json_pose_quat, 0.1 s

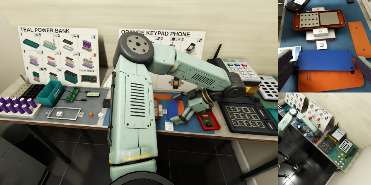R 631 -129 820, 10 66 -74, 99 -13 1, 118. Base. Head 4 45. Camera 237 5 1320, 70 5 -71, 6 -100 0
{"arm": {"position": [0.631, -0.129, 0.820], "rotation": [0.231, -0.701, -0.617, -0.274], "gripper": 0.118}, "base": [0.000, 0.000, 0.000], "head": [0.065, 0.790]}

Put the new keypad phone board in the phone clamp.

{"arm": {"position": [0.631, -0.130, 0.820], "gripper": 0.107}}
